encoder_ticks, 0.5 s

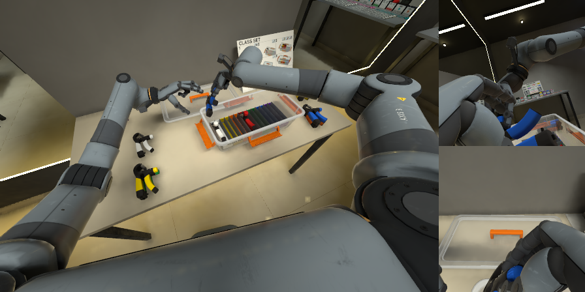R joints 68 59 -72 93 71 -42 76, 698 -113 228, -6 55 -84, 98 -14 -16, 14, tips 17 30 124, 25 59 125, 6 62 124, -13 42 57. L joints 46 20 -15 62 113 -74 -55, 635 -9 241, -20 -77 -61, -30 64 -71, 87, tips 17 4 124, 29 -102 124, 6 -96 125, -13 -40 62. Torso joints 673. Base. Camera 120 -14 655, 55 -11 -83, -20 -98 0
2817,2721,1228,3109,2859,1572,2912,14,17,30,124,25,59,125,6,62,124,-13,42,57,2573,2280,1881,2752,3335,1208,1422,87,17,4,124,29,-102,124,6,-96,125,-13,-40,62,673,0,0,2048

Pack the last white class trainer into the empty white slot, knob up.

2842,2761,1243,2958,3026,1491,2468,0,21,63,110,23,40,117,6,47,117,-13,41,57,2482,2450,1832,2914,3225,1213,1472,96,17,11,122,29,-104,124,6,-104,124,-13,-40,67,674,0,0,2048
